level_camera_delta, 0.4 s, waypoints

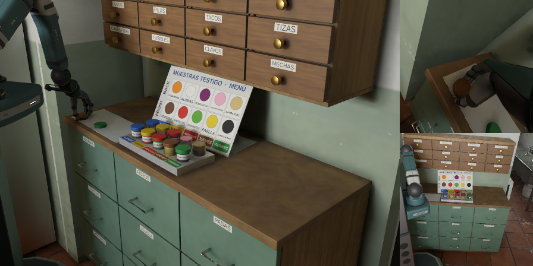R -515 635 1750, 0 100 0, 41 0 91, 47, tips 15 16 124, 21 78 125, 4 78 125. Base. Camera 1500, 0 38 92, 100 0 0

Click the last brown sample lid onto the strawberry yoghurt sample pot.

R503483497500500500484t501507499i500494499m500498499 B500500500
